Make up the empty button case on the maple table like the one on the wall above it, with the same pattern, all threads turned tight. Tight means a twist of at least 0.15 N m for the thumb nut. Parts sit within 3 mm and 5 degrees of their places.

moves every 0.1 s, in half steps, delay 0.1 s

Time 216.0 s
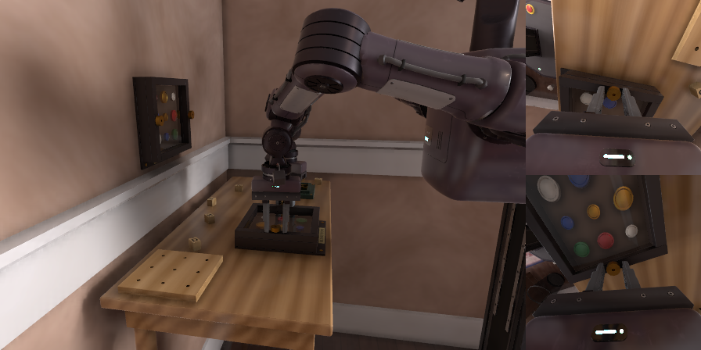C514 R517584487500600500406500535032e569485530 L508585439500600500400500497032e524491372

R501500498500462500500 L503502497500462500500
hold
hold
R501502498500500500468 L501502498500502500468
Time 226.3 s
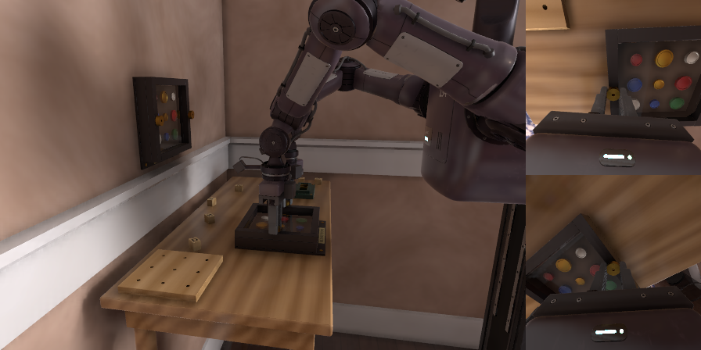C514 R517584487500600500572500569023e569492533 L508584439500600500541500591022e531475379

R501502498500604500500e498496499 L504502498500604500500e501496498
R501502498500602500500e498492496 L504502498500602500500e501496498
R501502498500604500500 L504502498500602500500e501496498
R501502498500604500500e500496497 L504502498500604500500e504492501
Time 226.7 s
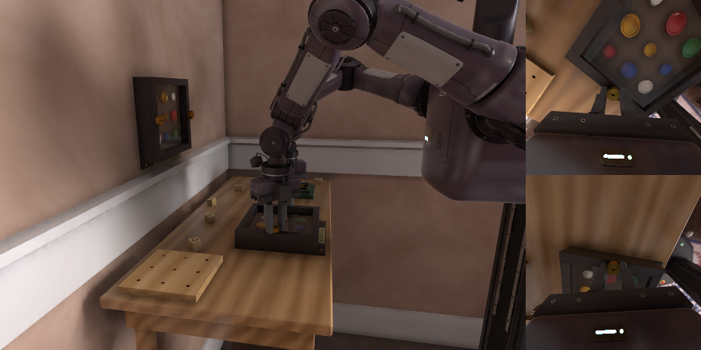C514 R517584487500600500600500498023e569491533 L508585439500600500593500536022e531475379

R501502498500604500500e498490496 L504502498500604500500e503494500
R501502498500604500500 L503502497500604500500e500500497
R501502498500604500500e500496497 L503502497500604500500e503496500
R501502498500602500500e500490497 L503502497500604500500e503496500
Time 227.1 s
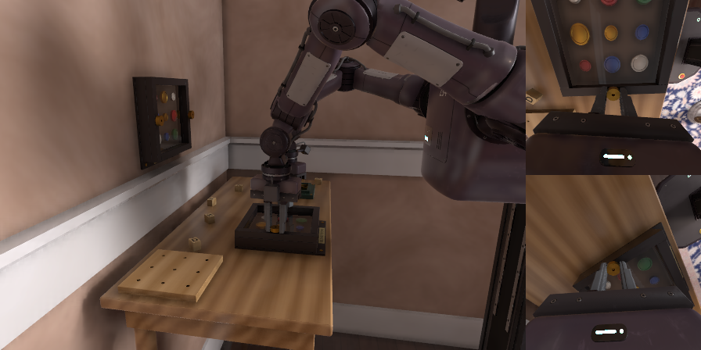C514 R517585487500600500569500427023e569492533 L508585439500600500591500459022e531475379

R501502498500602500500 L503502497500604500500
R501502498500604500500e500508503 L501502498500602500500
R501502498500604500500 L501502498500602500500
R501502498500596500500 L501502498500596500500
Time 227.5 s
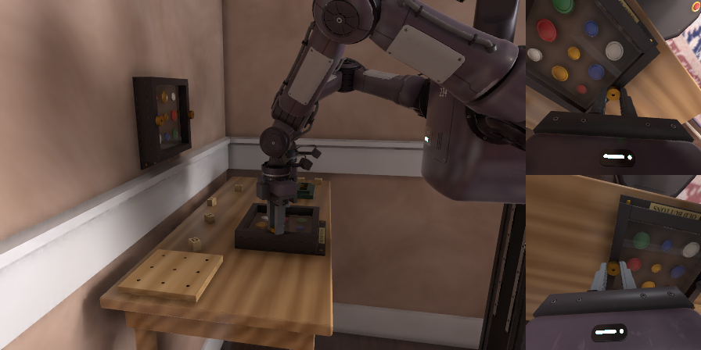C514 R517585487500600500498500400023e569493534 L508585439500600500536500407022e533473381

R501502498500560500500 L501502498500560500500
R503502497500522500500 L501502498500522500500
hold
hold
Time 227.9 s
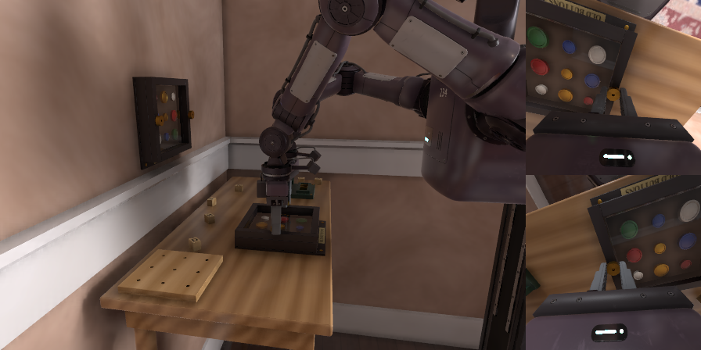C514 R517585487500600500462500408023e569495534 L508585439500600500499500400022e536470384

R503502497500498500510 L501502498500498500510
hold
L501502498500500500500
R503502497500500500500
hold
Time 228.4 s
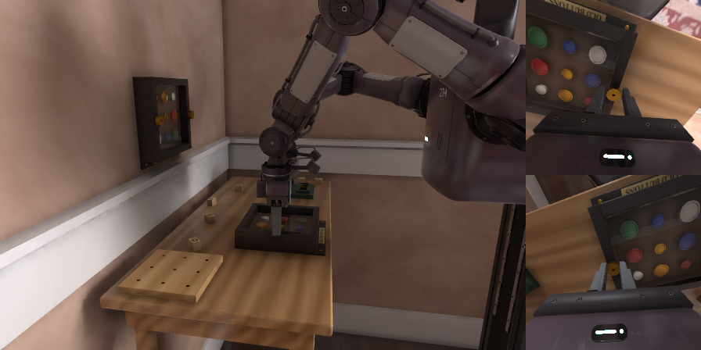C514 R517585487500600500462500407024e569495534 L508585439500600500500500400032e536470384

hold
R501500498500492500500 L501502498500492500500
R500500500500456500500e500480494 L501502498500456500500
R500500500500418500500 L501500498500418500500
